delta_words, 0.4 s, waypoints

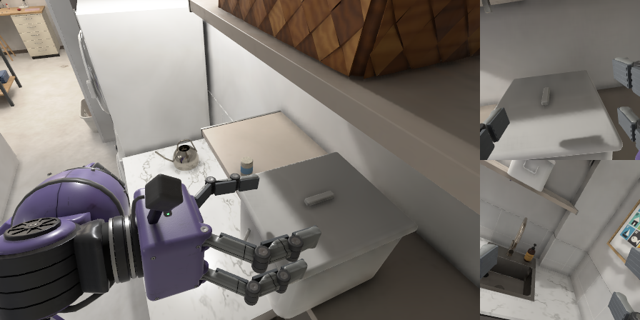R -510 456 -116, 97 8 23, 24 -28 -93, 128. L 50 266 210, 91 15 38, 39 -8 -92, 118. Camera 476, 1 65 76, 100 -1 0

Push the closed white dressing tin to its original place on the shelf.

R right 0 tipaway 0 L left 52 down 55 near 1 tipaway 6 tipright 3
